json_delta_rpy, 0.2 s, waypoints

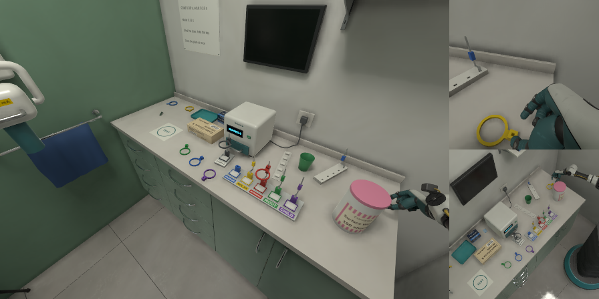R 468 -662 57, 38 39 -84, 72 -70 0, 17, tips 15 25 124, 15 69 125, 7 44 74, -10 40 66, -22 39 59. Base. Camera 75 -10 669, 77 -2 -64, -3 -100 0

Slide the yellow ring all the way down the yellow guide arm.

{"arm": {"position": {"x": -2.2, "y": -1.3, "z": -6.3}, "rotation": {"roll": 0.2, "pitch": 0.1, "yaw": -0.5}, "thumb": {"thumb_x": -0.1, "thumb_y": 0.1, "thumb_z": 0.0}, "index": {"index_x": -0.1, "index_y": -0.2, "index_z": 0.0}, "middle": {"middle_x": 0.0, "middle_y": 0.1, "middle_z": -0.5}, "ring": {"ring_x": -0.1, "ring_y": 0.2, "ring_z": -0.7}, "little": {"little_x": 0.2, "little_y": 0.0, "little_z": 0.0}}}
